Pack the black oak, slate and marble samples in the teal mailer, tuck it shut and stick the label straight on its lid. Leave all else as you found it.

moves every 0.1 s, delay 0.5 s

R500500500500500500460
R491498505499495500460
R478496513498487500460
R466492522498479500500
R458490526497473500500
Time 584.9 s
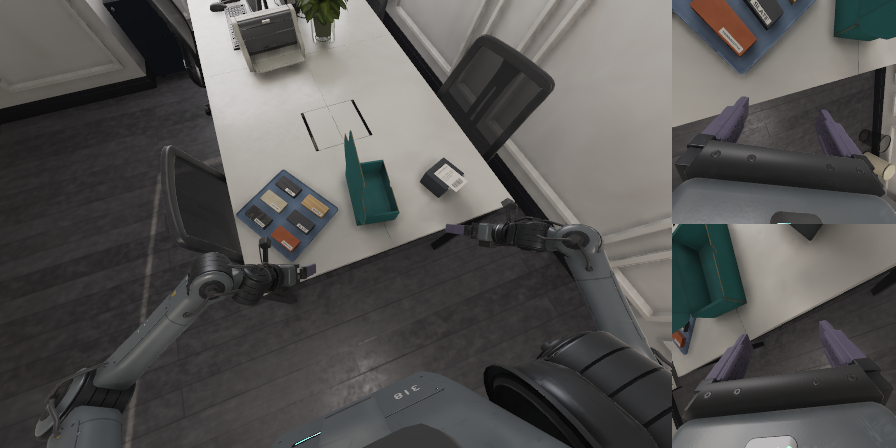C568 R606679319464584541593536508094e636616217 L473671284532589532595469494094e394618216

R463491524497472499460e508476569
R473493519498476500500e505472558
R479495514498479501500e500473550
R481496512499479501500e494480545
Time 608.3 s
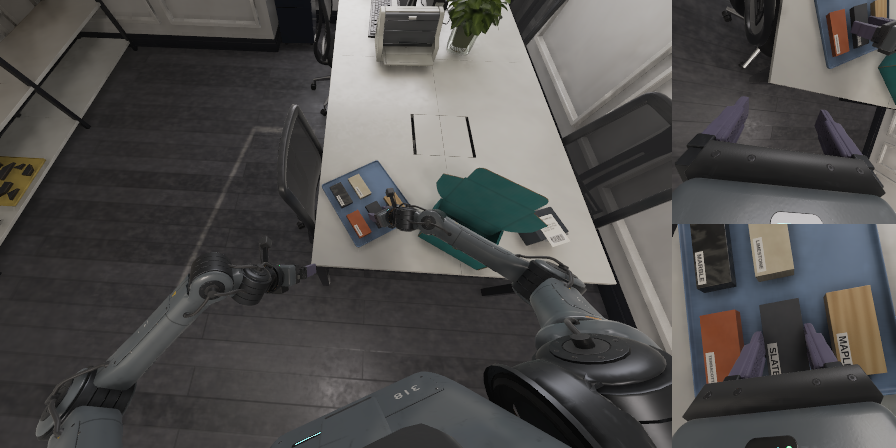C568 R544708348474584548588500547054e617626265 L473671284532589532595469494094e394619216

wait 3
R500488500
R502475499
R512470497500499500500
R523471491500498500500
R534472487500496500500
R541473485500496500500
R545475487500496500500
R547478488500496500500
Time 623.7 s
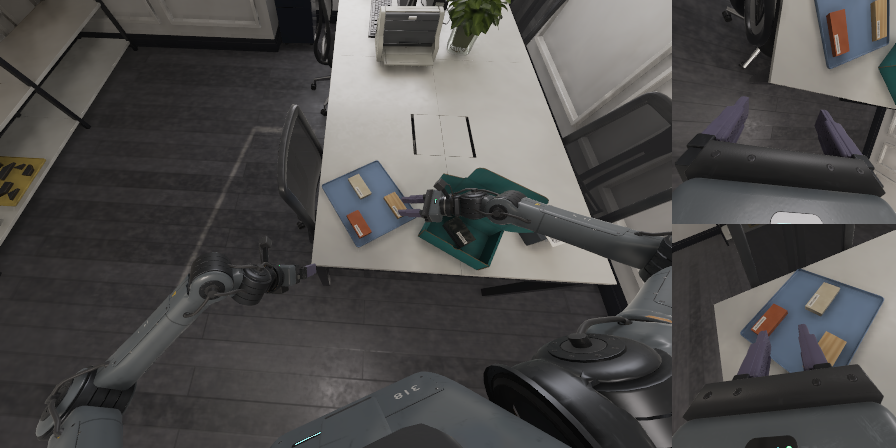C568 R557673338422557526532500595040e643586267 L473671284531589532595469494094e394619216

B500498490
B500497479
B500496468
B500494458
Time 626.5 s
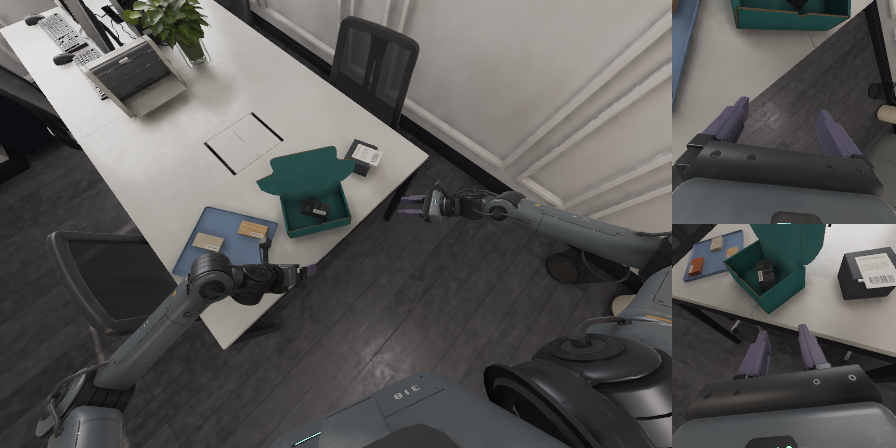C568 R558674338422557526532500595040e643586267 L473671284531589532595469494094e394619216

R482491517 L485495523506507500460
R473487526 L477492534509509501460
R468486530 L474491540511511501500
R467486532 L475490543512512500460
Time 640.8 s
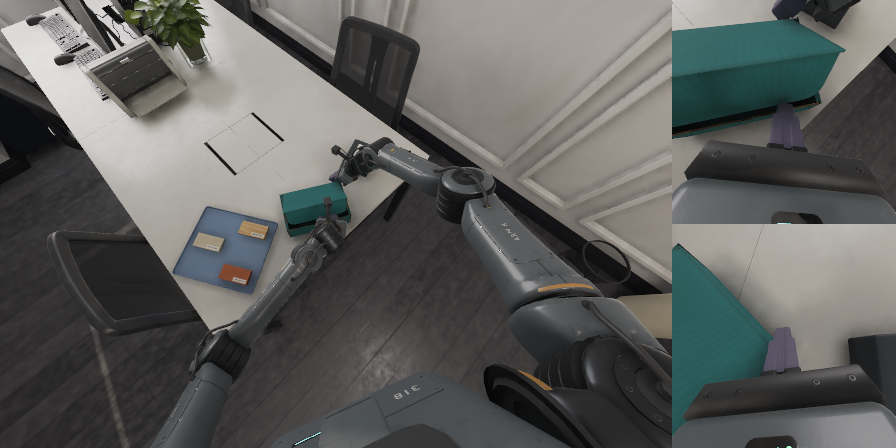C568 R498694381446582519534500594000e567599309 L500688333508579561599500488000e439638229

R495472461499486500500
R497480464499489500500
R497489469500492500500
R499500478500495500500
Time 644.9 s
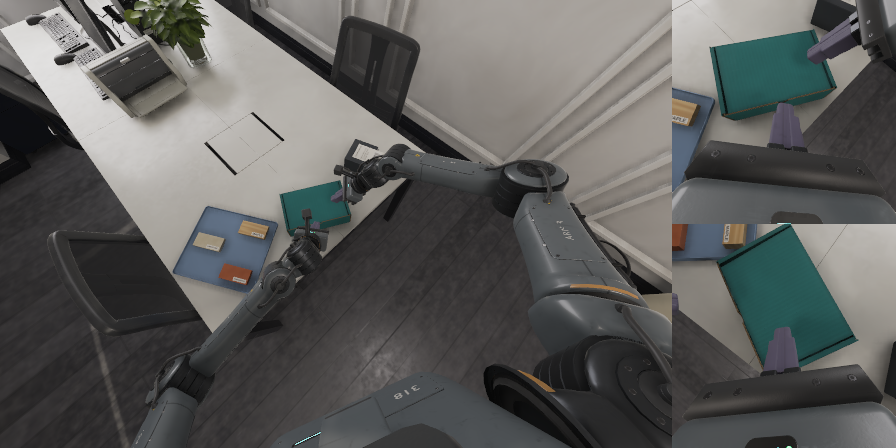C568 R501683350441580504506500600000e594593307 L484675322506572570598508483000e421638216

R536481536482523524500 L470470523494526499500
R536482536478521525500 L471468523487521498500
R535483536476519525500 L472468522481514499500
R534483536473517525500 L473466523477505500500
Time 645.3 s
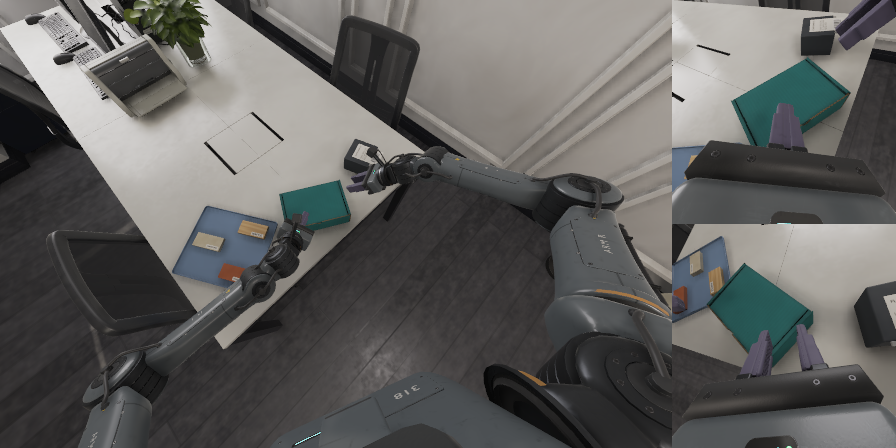C568 R517673362429567522543517589036e613593299 L474669330520552583586531459000e403625220

R534484535471516525500 L475466523475497502500
R534485533470515523500 L482471520477491503500
R534487531471514521500 L489479514482489503500
R529489526477512517500 L495490507490493503500
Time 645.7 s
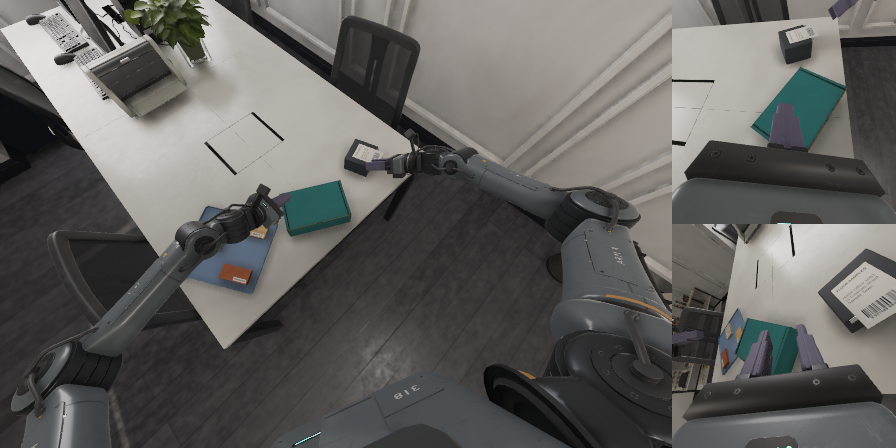C568 R533665377417546532555558559036e620596292 L462656340547560565566525429000e392608227

R522493518483509512500
R511496509491505506500
R503499503
hold
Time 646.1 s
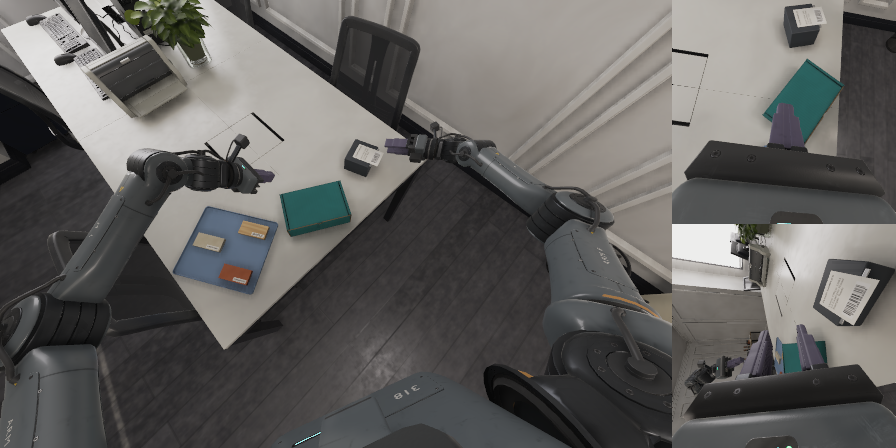C568 R549657392411530536536592514036e615600293 L452642349542579545570503429000e397590246

hold
R500501500
R501504500e501503500 L500504500e499502499
R500509500e501509500 L500510500e499508499
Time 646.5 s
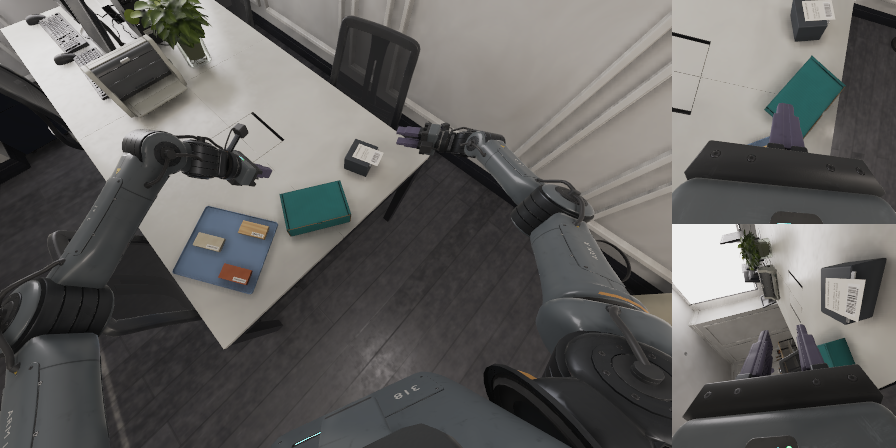C568 R556655399411524540522597490036e608601298 L451641350539582542573500431000e401586251

R500516500e501516500 L500516499e499516499
R500522500e499521500 L500522500e499521499
R500527500e496523501 L499527500e500524499
R500525500e496522501 L500525500e500523499
R499522500e498521500 L500521500e500521500
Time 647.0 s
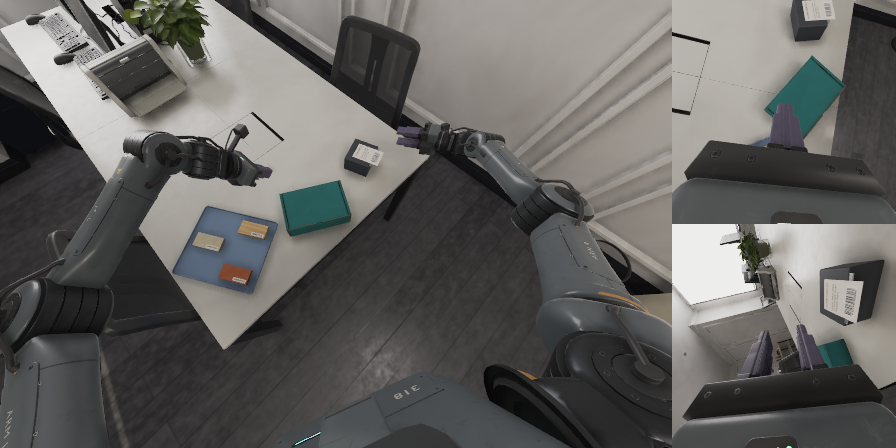C568 R557655399412524540522597490036e608600298 L451641350539582542573500431000e401585251

R500520500e500520500 L500520500e500520500
R500520500e500520500 L500520500e500520500
R501520500e501520500 L500520500e500520500
R500519500e501520500 L500519500e500520500
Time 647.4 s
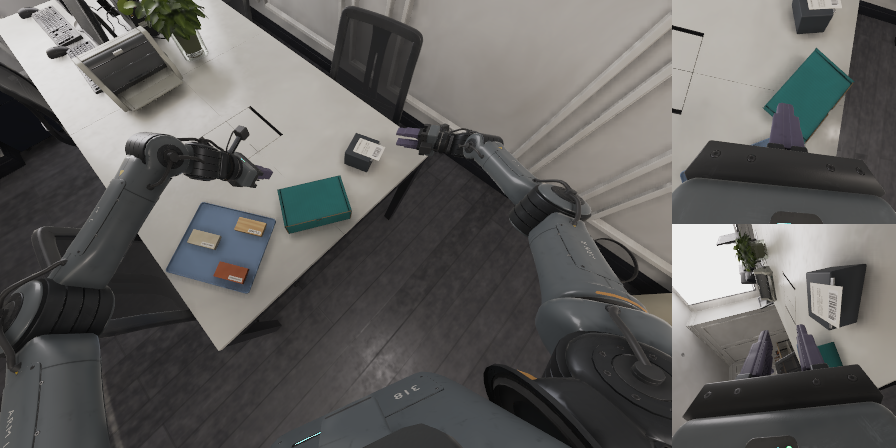C568 R556657399411524540522597490036e607600298 L451643350539582542573500431000e401585251

R500519500e500520500 L500519500e500520500
R500520500e500520500 L500519500e500520500
R500520500e501520500 L500520500e500520500
R500519500e502520500 L500519500e499519500
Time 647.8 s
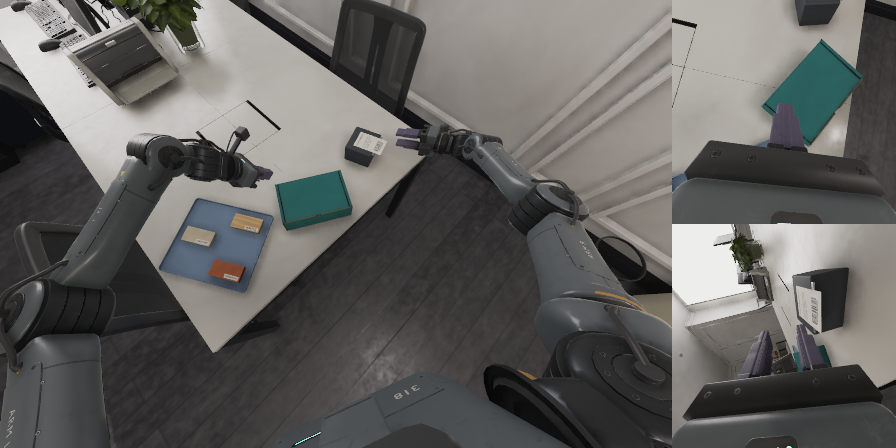C568 R556657399411524540522597490036e606600298 L451643350539582542573500431000e401585251

R500515500e505519499 L500516500e499518500
R500510500e505513498 L500510500e499513500
Re502505499
hold
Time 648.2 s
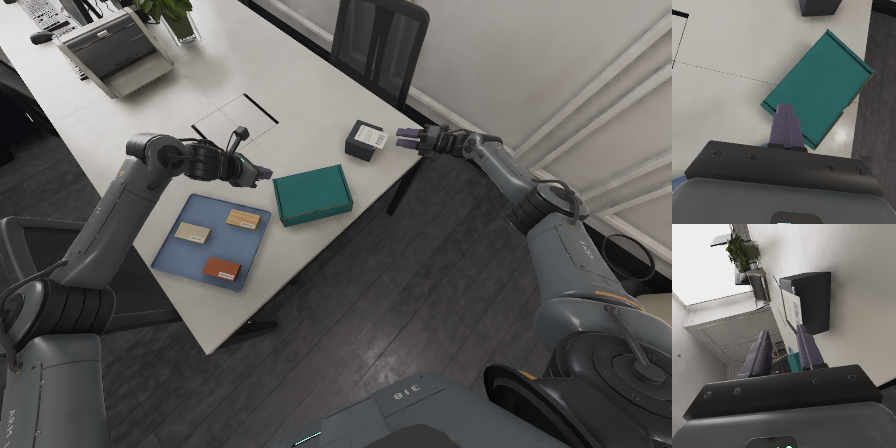C568 R556657399411524540522597490036e607601298 L451643350539582542573500431000e401586251

hold
R500501500 L500501500
hold
R498501501
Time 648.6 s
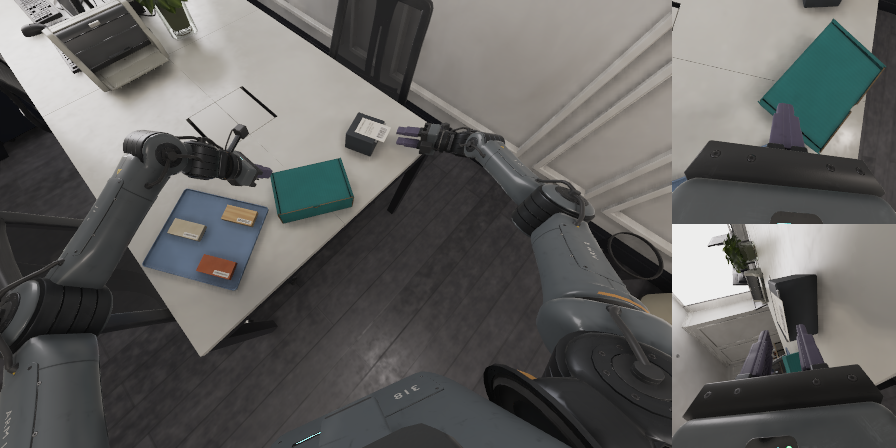C568 R556655399411524540522597490036e608601298 L451641350539582542573500431000e400585251

R489503505500501500500
R481504508500502500500
R480504508
R483503507
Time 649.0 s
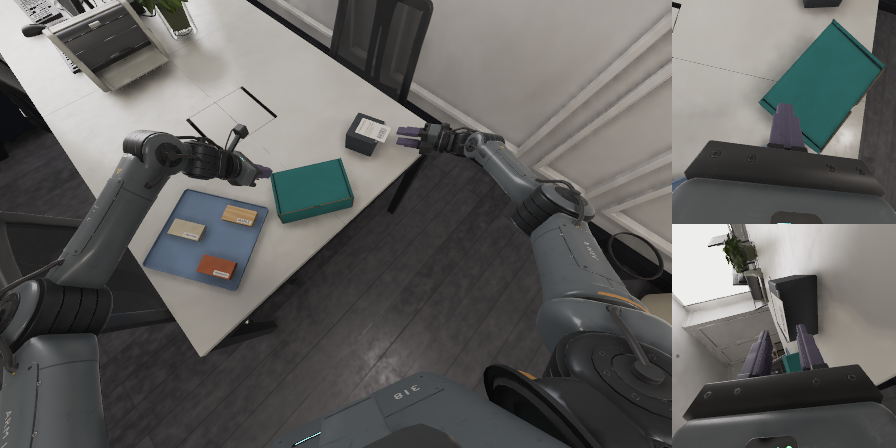C568 R556655399412524540522597490036e608601298 L451641350539582542573500431000e400585251

R485502507
R487502507
R492501504
hold
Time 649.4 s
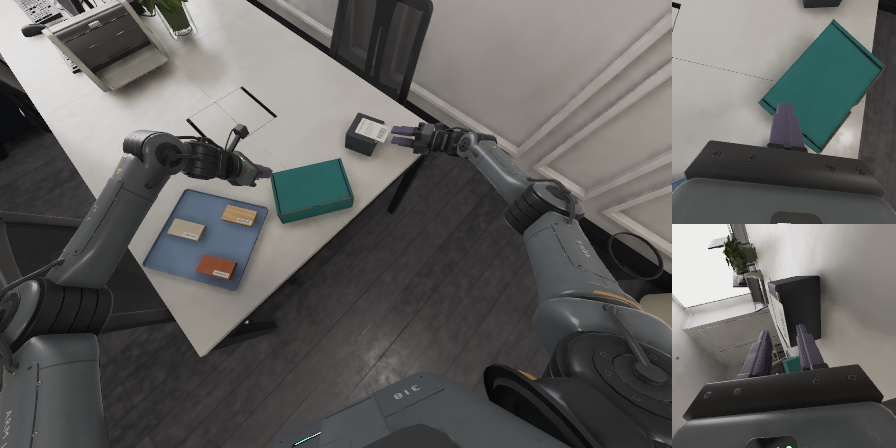C568 R551656401412524541522597490036e605602299 L451641350539582542573500431000e401585251

hold
R501501499500500500464
R500501500
hold
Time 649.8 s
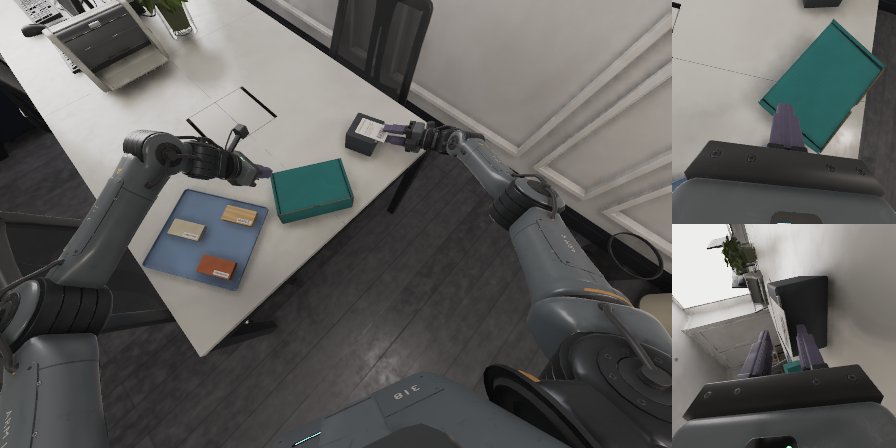C568 R545657404412524541522597490036e597602302 L451641350539582542573500431000e401585251

R500500500
hold
hold
hold
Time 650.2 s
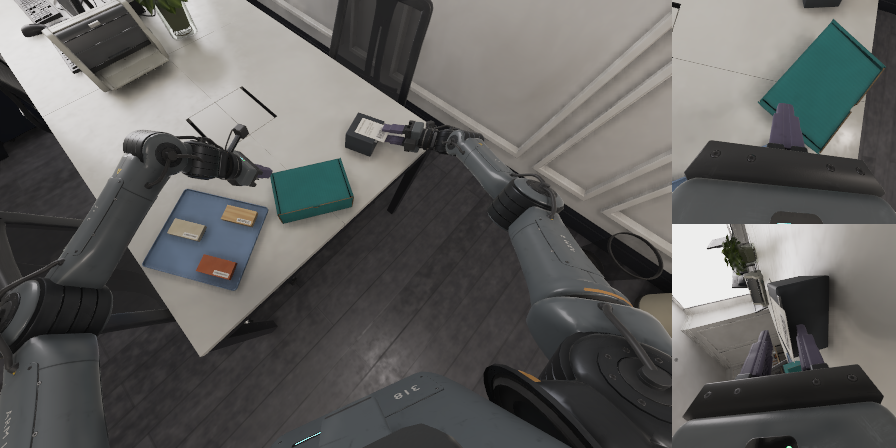C568 R545657404412524541522597490036e597602302 L451641350539582542573500431000e400585251

hold
hold
hold
R497491501 L509500503
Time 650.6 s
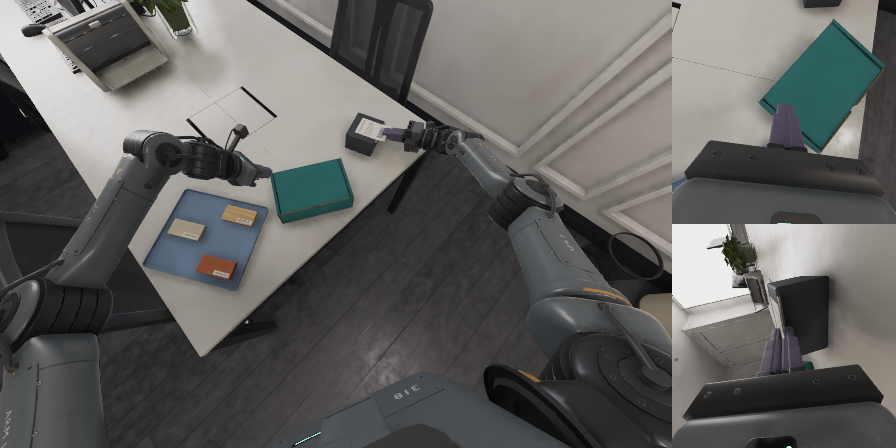C568 R545657404412524541522597490001e597602302 L451641350539582542573500431000e400585251

R494480503 L519501506
R492472504 L529501510
R493473503500501500500 L531500512
R494476499500502500500 L528500510
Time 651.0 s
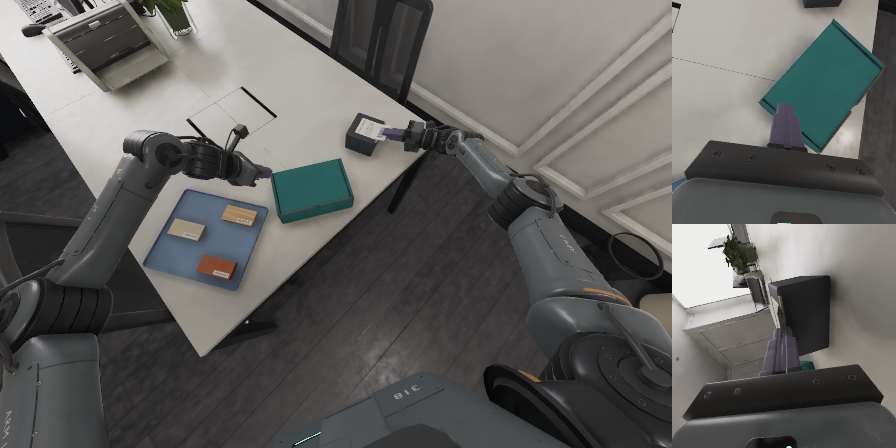C568 R545657404412524541521597490000e597602302 L451641350539582542573500431000e400585251

R494483493500504500500 L520501506
R491488484500509500500e531516473 L510501502
R488492475500513500500e535522463
R487493468500516500500e534518461
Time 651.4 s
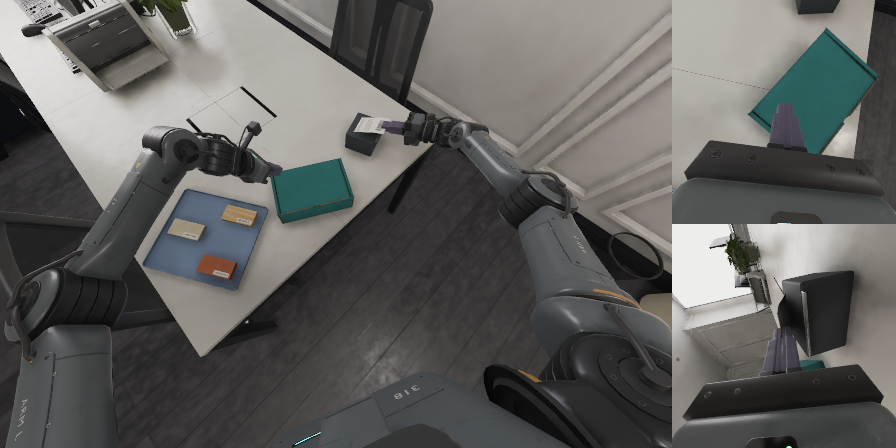C568 R542648405412524542522597490000e601600302 L460642353539582542573500431000e405586255

R485492463500517500500e530512463
R483492460501518500500
R481494457501518501500
R479496454500517501500
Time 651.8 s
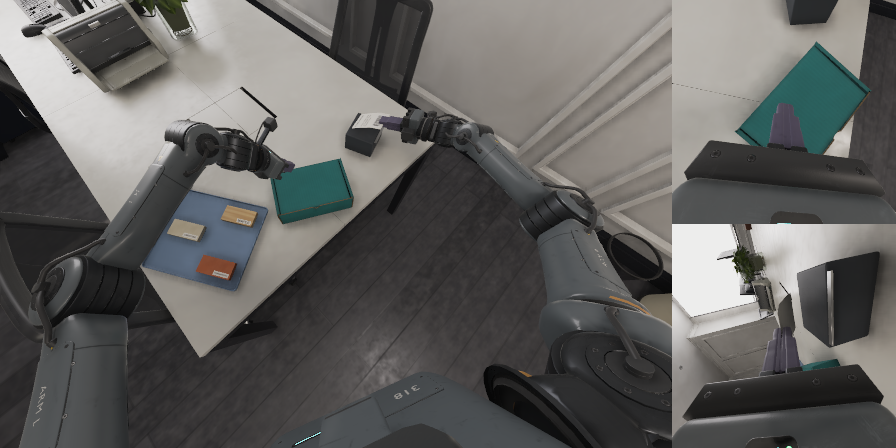C568 R539641401417525550521597488000e612602294 L468641356539582542573500431000e411585259

R477497454500515501500
R475499455500513500500
R472500457500512500500
R468501461500510500500
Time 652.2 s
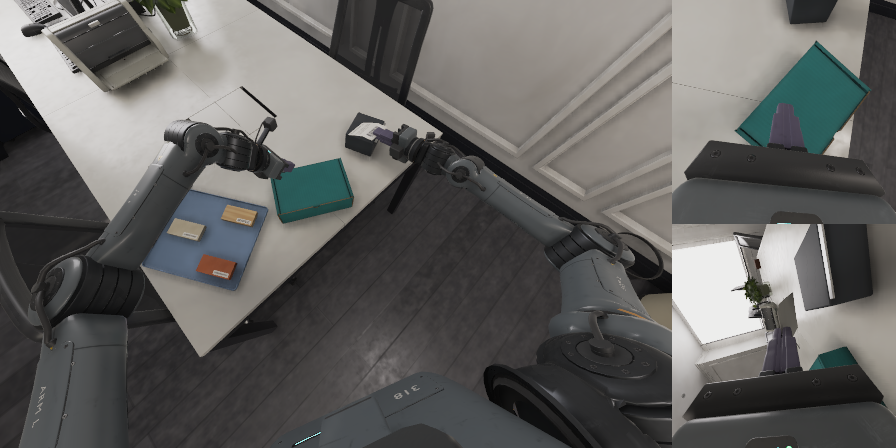C568 R531638382436524573517597482000e627609276 L467641356539582542573500431000e411585259

R463501465500508500500 L500500500
R458501470500508500500
R454501476501508500500
R452501482501508500500
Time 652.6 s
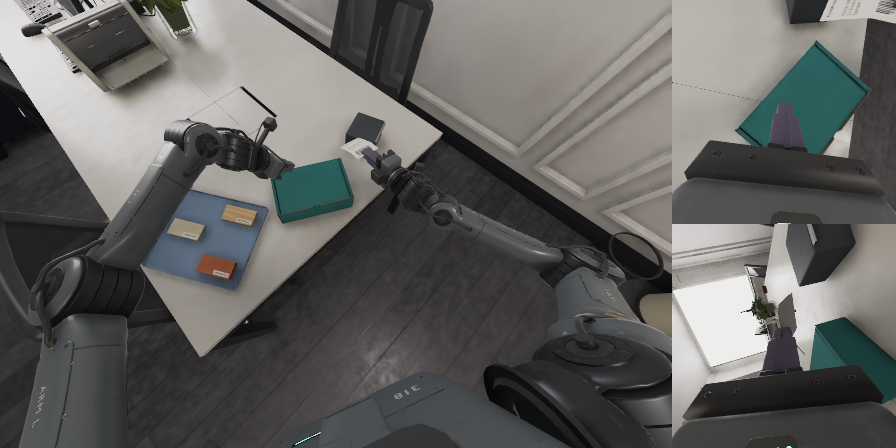C568 R521637362452524584512597479000e623619268 L467641356539582542573500431000e411585259

R451501486500508500500
R457502490500508500500
R467504493501508499500
R481504496500505499500e466502498
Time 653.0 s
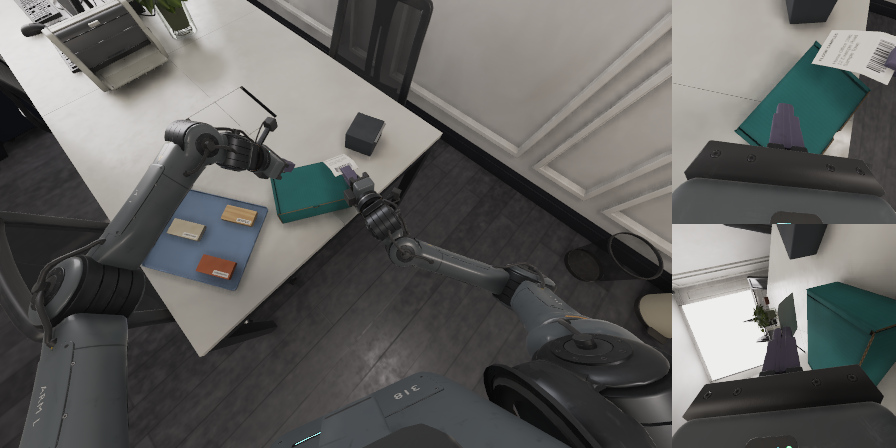C568 R503637348463525590509597477000e601637263 L468641356539582542573500431000e411585259

R493502499500502500500
hold
hold
hold
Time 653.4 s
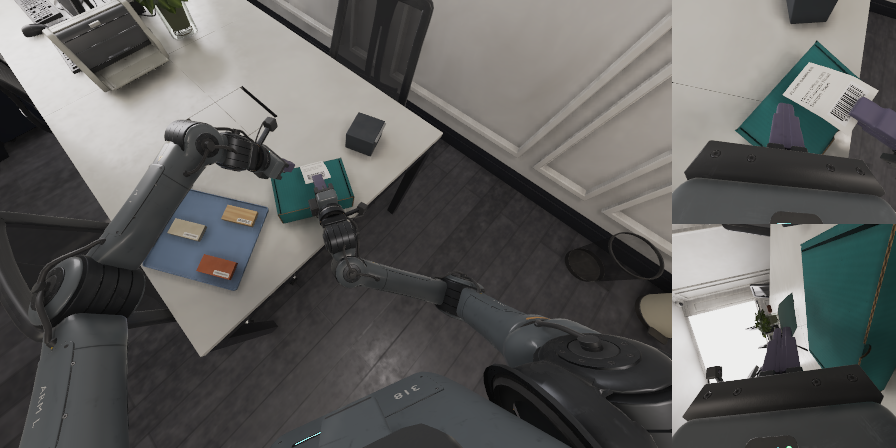C568 R486638344472524593507597476000e577644261 L467641356539582542573500431000e411585259

hold
hold
L499500500
hold
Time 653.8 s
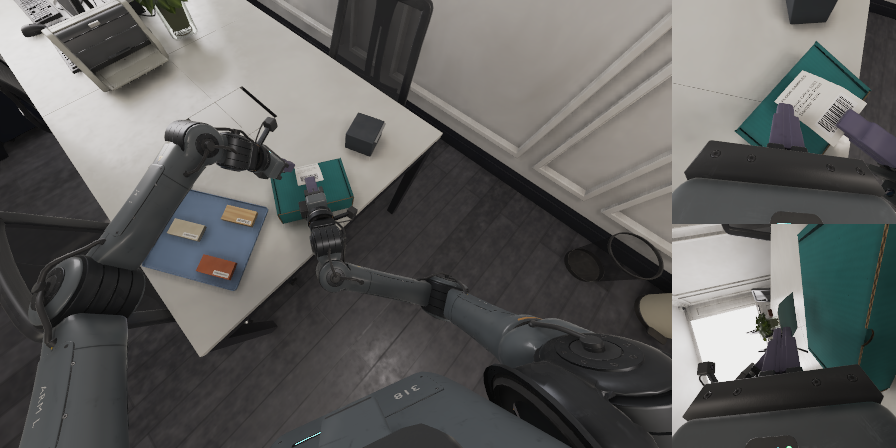C568 R482639343475524594507597477000e568645260 L468641356539582542573500431000e411585259

hold
hold
R500501500 L501501501
R500508499 L506505503
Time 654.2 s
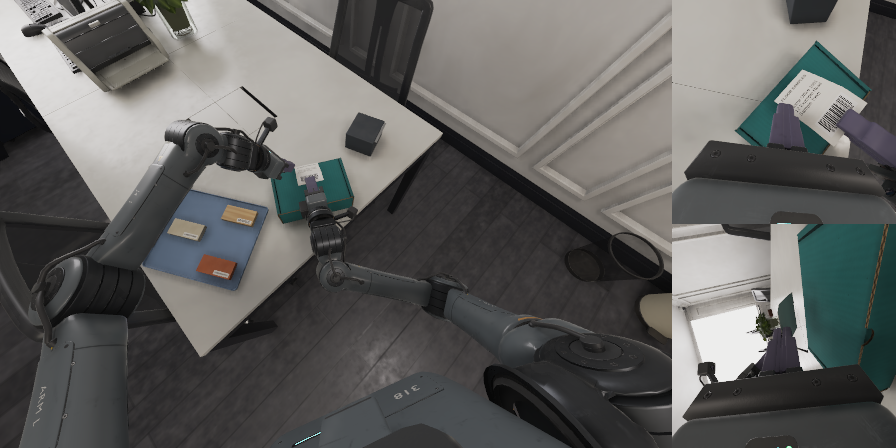C568 R482639343475524594506597477000e568645260 L467641356539582542573500431000e411585259

R500516498500499500500 L512509505
R501520497 L515512506500499499500
R502520497 L515512506
R501520496 L514511506
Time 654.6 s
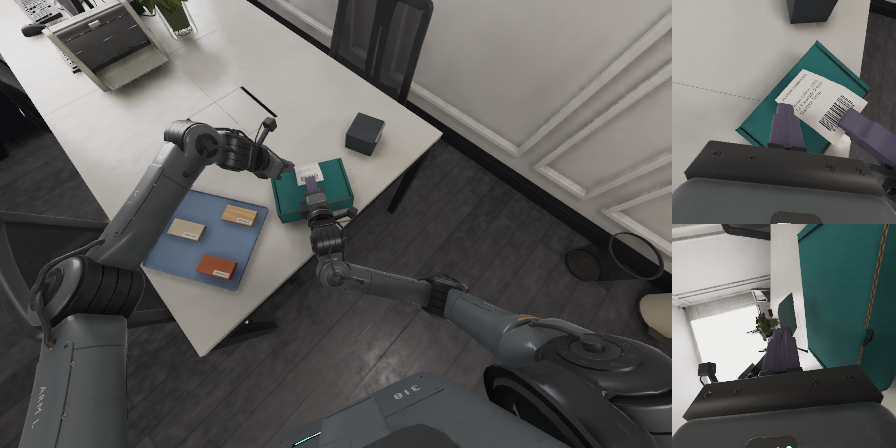C568 R482639343475524594506597477000e568645260 L467642356539582542573500431000e411585259

R501519495 L514511507
R501516496 L514512507
R501513497 L513512506
R501507498 L509511504
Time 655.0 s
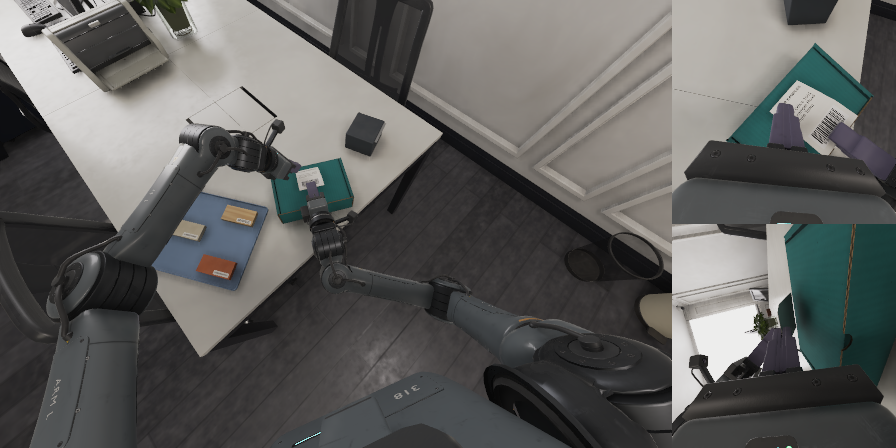C568 R483646342475524594507597477000e570645259 L472646358539582542573500432000e415586261

R500502499500500500511 L504512502
R499498500 L501512501
R500496500 L501511500
R500496500 L500506500
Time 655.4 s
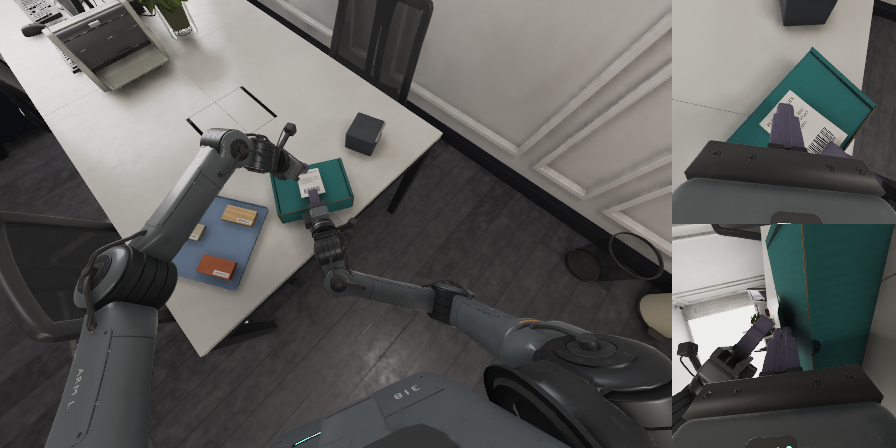C568 R483654341475524594507597477000e572646257 L478651361539582542573500432000e421588263

R500499499
L500505499
hold
hold
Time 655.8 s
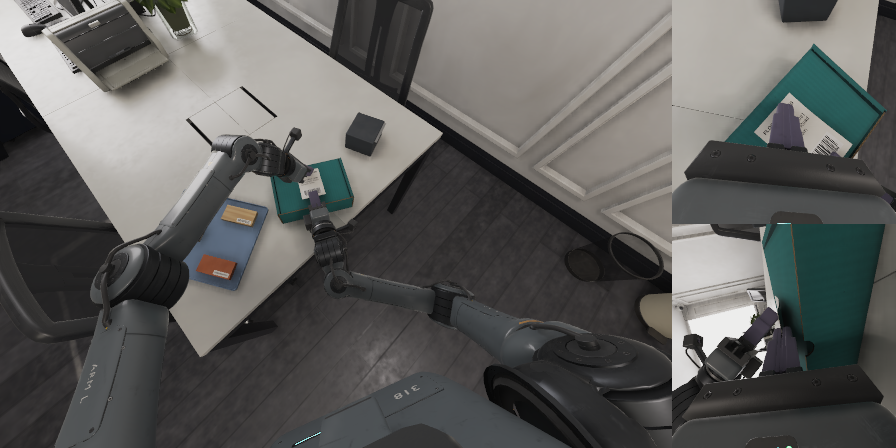C568 R483654341475524594507597477008e572646256 L480656362539582542573500432000e425590264

hold
hold
R503498490
R506496481
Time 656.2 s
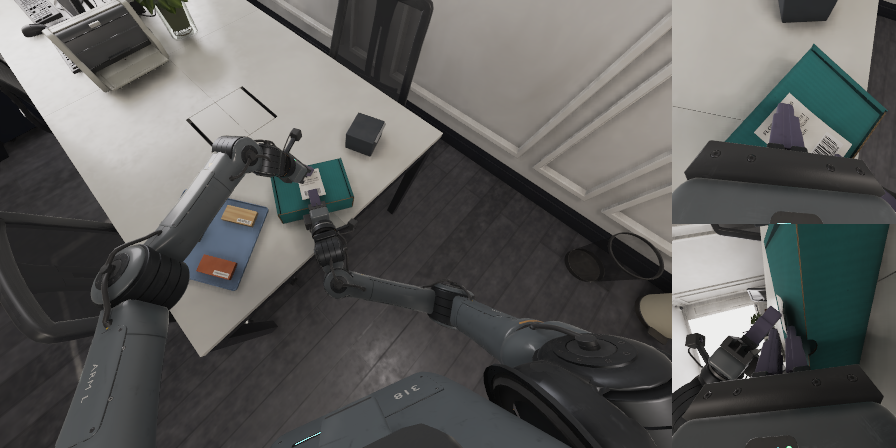C568 R483654340475524594507597477011e572646256 L480656362540581542573500432000e425590264

R507495476
R508493475500500500539e507502490
R510490474e508503486
R515489476499500500500e509504475 L500504499
R524488486497500499500e516502480 L500497498
R534487497495500499500e523500484 L501491495
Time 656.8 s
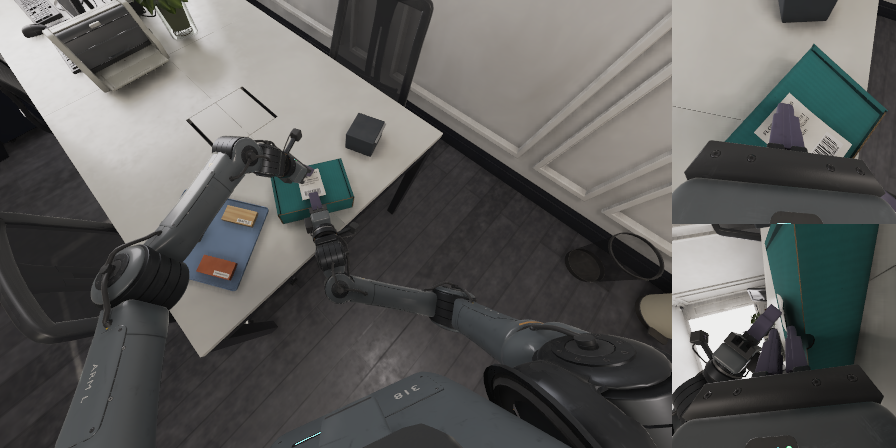C568 R484653336474524594507597477011e573647254 L480656362540581542573500432000e425590264

R540487504495500499500e527498486 L505489485
R542486506495500498500e530494493 L507495475
R543487504494500498500e533491501 L505508478
R542487504494500498500e534489505 L503516490
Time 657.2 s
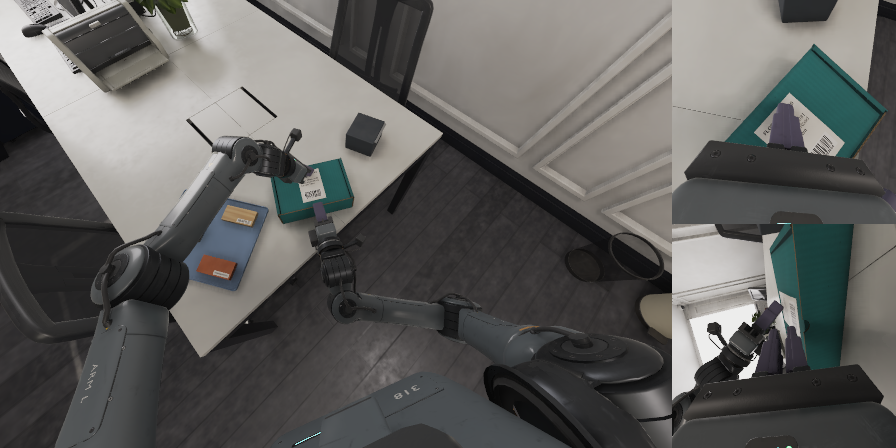C568 R489649326474525593507597476011e577648246 L480656362540582542573500432000e425590264

R538488505495501499500e531488506 L502512499
R530490505497501499500e526489505 L501503500
R517495502498500499500 L501497498
L502490494
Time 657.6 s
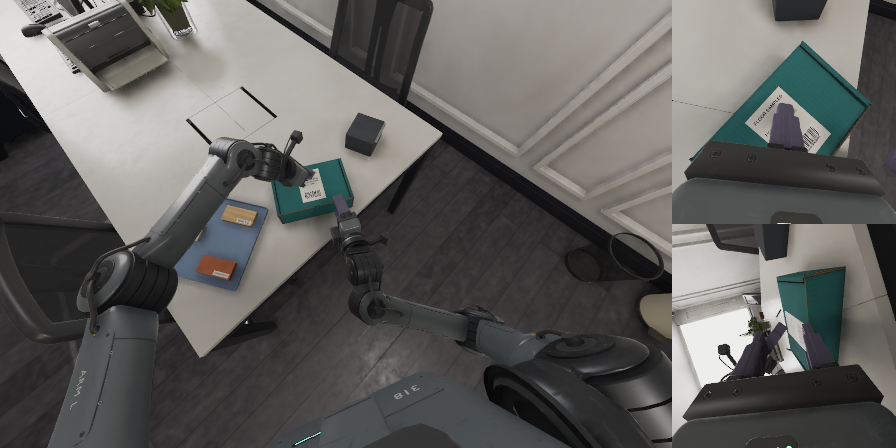C568 R508642326475534591509594467050e593646241 L482653354539582542573500432000e418593260

L504489483
L505496474
L505508479
L503515491
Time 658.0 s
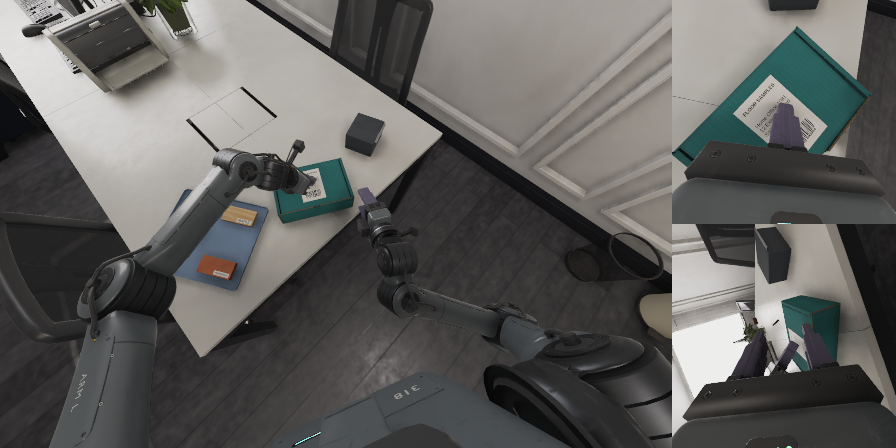C568 R523637327476540588511591461050e604641243 L483656352539582542573500432000e417594259

L502512498
hold
L500504500
hold
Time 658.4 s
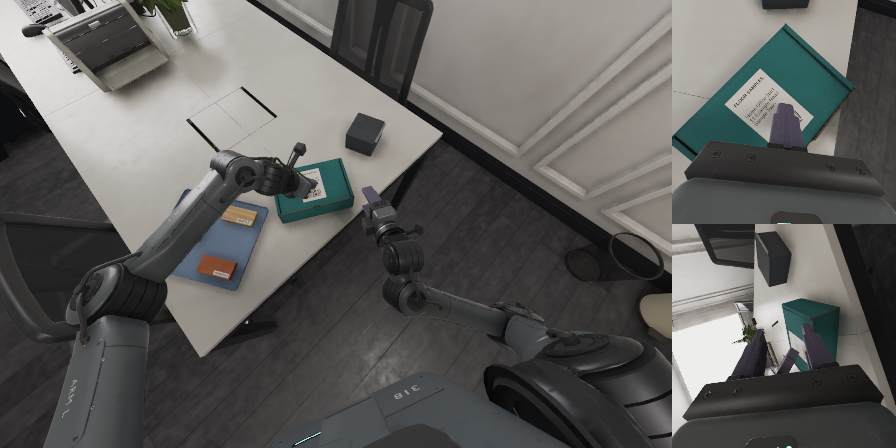C568 R523637327476541588511591461050e604641244 L484653346539582542573500432000e413595257

L500502500
L499493500
L498482498500500500540
L493470495500500500540
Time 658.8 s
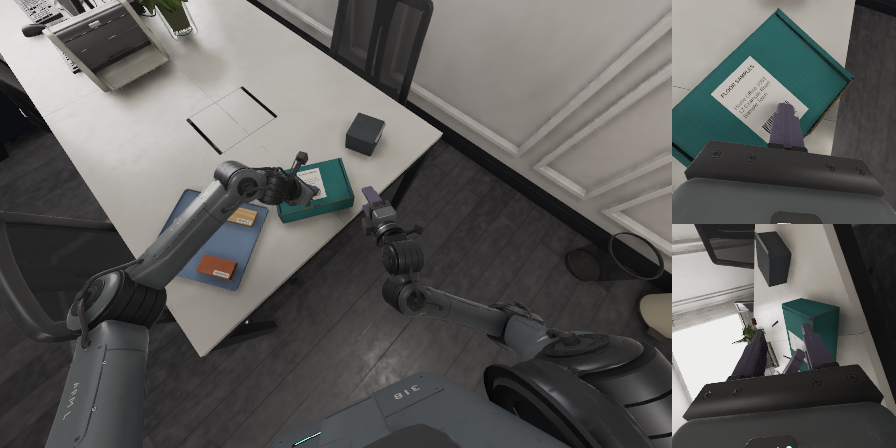C568 R523637327476541588511591461050e604641244 L485657343539582542573500432000e412597255

L486465491500500501540
L482465487500500500540
L481468486500500500538
L484474487
L488480491
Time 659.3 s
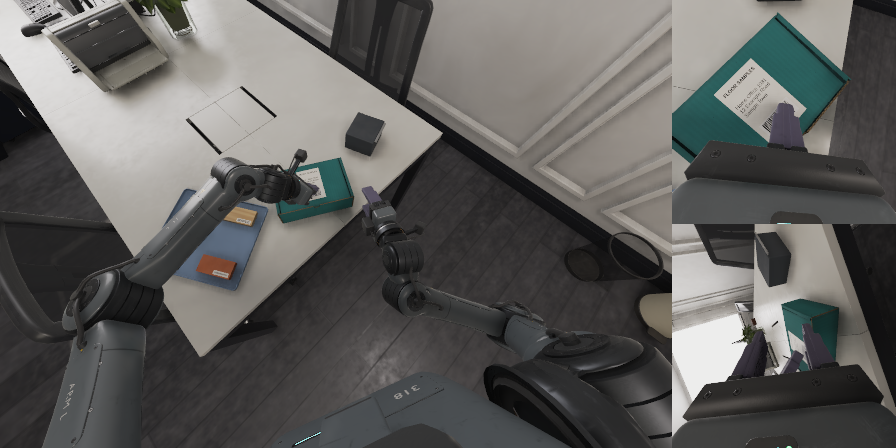C568 R523637327476541588511591461050e604641244 L485653343539582542573500432000e411596255

L494489495
L498496499
hold
hold
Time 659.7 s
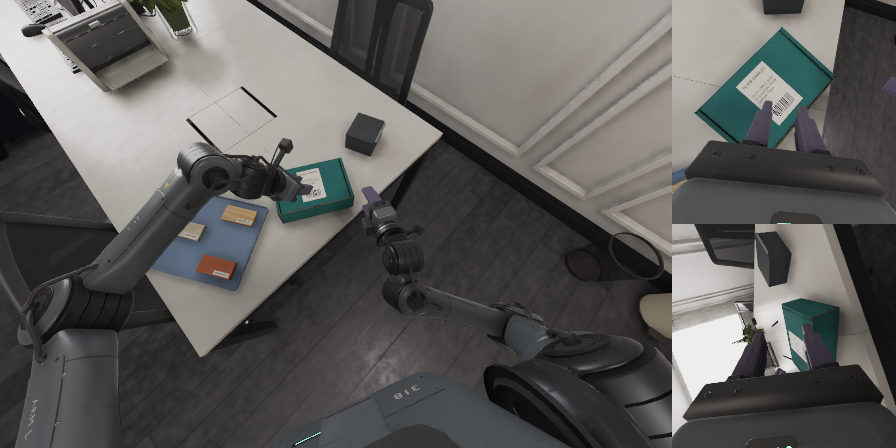C568 R523637327476541588511591461050e604641244 L478638338539582543574500432041e403589252

hold
hold
hold
hold
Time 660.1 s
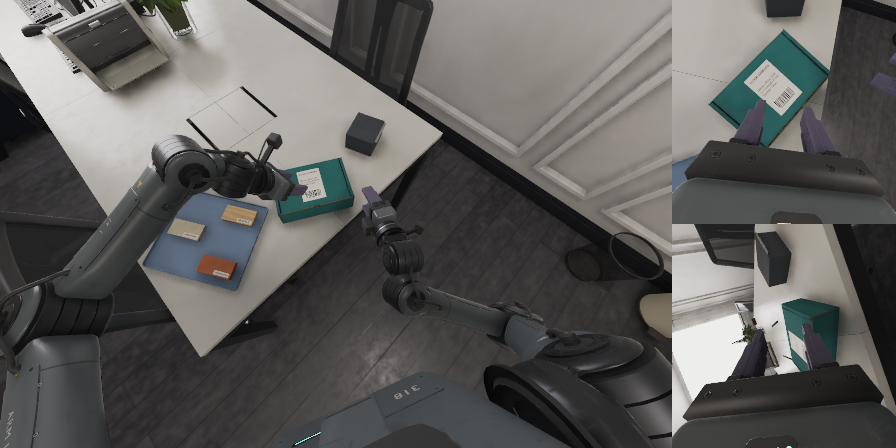C568 R523637327476541588511591461050e604641244 L474632335539582543574500432050e400587251

hold
hold
hold
hold
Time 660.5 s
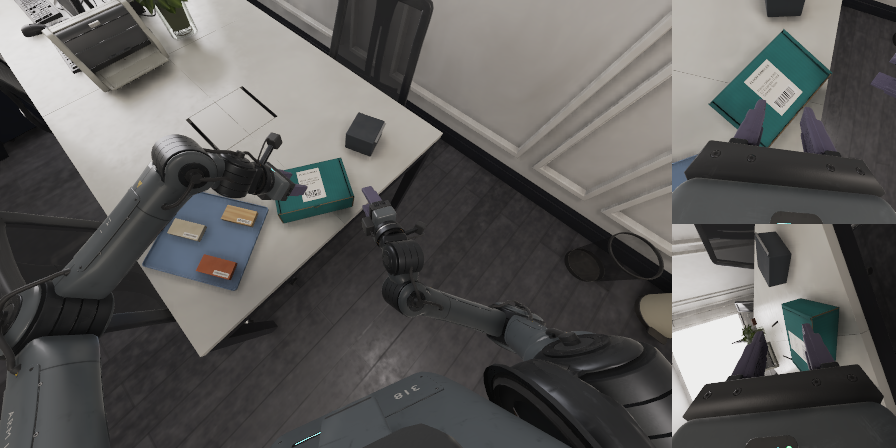C568 R523637327476541588511591461050e604641244 L474632335539582542574500432050e400587251

hold
hold
hold
hold
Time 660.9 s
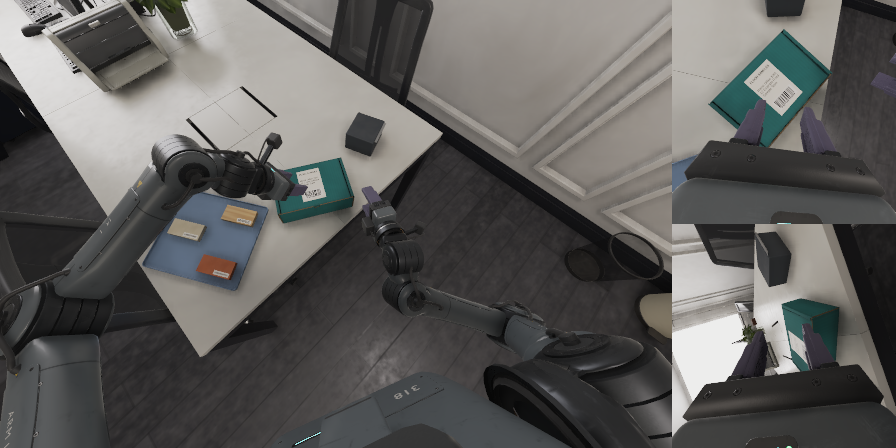C568 R523637327476541588511591461050e604641244 L474632335539582542574500432050e400587251

done
